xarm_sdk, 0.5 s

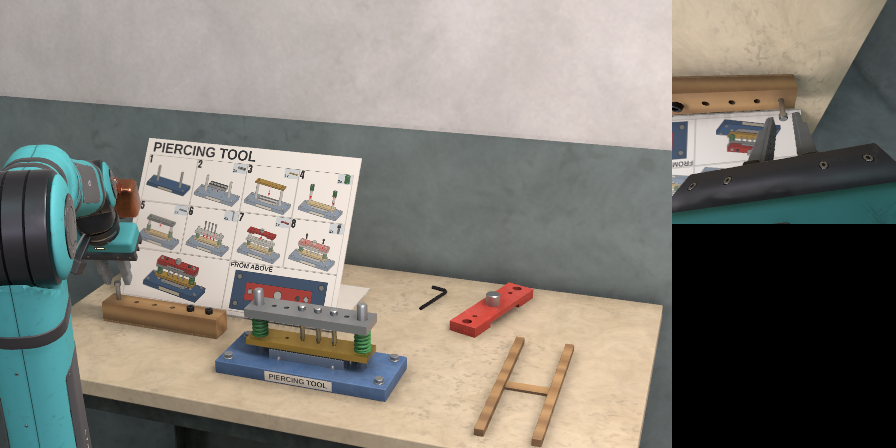R 527 243 79, 47 15 -87, -30 95 0, 24. Camera -814 -769 776, 86 38 -35, 40 -92 -1
arm.set_servo_cartesian([527.1, 243.5, 79.2, -180.0, 29.3, -162.3])
arm.set_gripper_position(184)

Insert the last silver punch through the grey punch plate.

arm.set_servo_cartesian([527.0, 244.2, 78.1, -180.1, 29.2, -162.4])
arm.set_gripper_position(0)
